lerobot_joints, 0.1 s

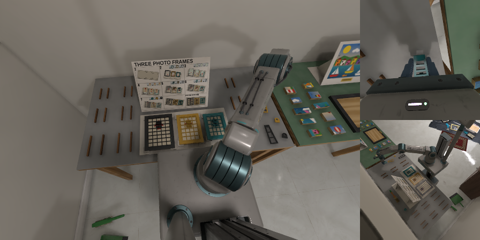R joints 35 76 -19 50 22 57 -37, 566 -464 28, -1 -1 -100, -26 -97 1, 34. Torso joints 614. Base. Head -6 62. Camera -13 143 797, 47 -5 -88, -10 -99 0
{"j1.pos": 34.5, "j2.pos": 76.0, "j3.pos": -19.3, "j4.pos": 49.9, "j5.pos": 21.8, "j6.pos": 56.9, "j7.pos": -36.7, "grip.pos": 31, "t1.pos": 614.4, "forward.pos": 0.0, "left.pos": 0.0, "turn_left.pos": 0.0, "pan.pos": -5.9, "tilt.pos": 62.1}

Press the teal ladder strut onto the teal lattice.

{"j1.pos": 33.6, "j2.pos": 74.1, "j3.pos": -21.3, "j4.pos": 51.1, "j5.pos": 23.5, "j6.pos": 58.4, "j7.pos": -37.5, "grip.pos": 22, "t1.pos": 615.0, "forward.pos": -0.1, "left.pos": 0.0, "turn_left.pos": 0.0, "pan.pos": -6.0, "tilt.pos": 62.1}
